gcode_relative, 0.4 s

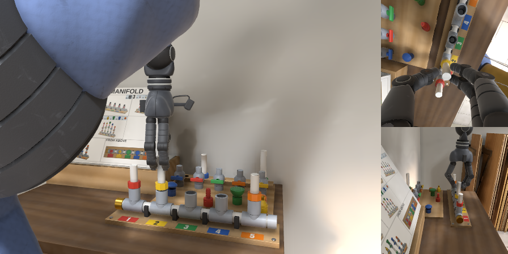R 555 -29 983, 0 0 -100, -90 -44 0, 23, tips 0 -24 176, 15 22 178, -15 21 178. Camera -35 -471 1168, 85 51 -14, 51 -86 -1

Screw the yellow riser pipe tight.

G91 G1 X-1.6 Y1.1 Z-0.1 A0.1 B-0.1 C41.9 S22.7
